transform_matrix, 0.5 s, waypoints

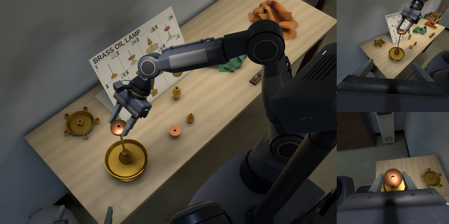R 450 150 285, 2 66 -75, 100 -3 0, 53. L 286 388 337, 58 -61 -54, -72 -69 0, 110. Base. Camera -48 428 1199, 39 -39 -84, -70 -71 0
right matrix: 0.021 1.000 0.017 0.450 0.751 -0.027 0.659 0.150 0.659 -0.002 -0.752 0.285; gripper: 0.053
left matrix: 0.372 -0.725 0.580 0.286 -0.389 -0.689 -0.611 0.388 0.843 0.002 -0.539 0.337; gripper: 0.110
base: 0.000 0.000 0.000

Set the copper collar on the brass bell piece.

right matrix: 0.021 1.000 0.017 0.450 0.750 -0.027 0.660 0.150 0.661 -0.001 -0.751 0.278; gripper: 0.043
left matrix: 0.372 -0.725 0.580 0.286 -0.390 -0.689 -0.611 0.388 0.842 0.001 -0.539 0.337
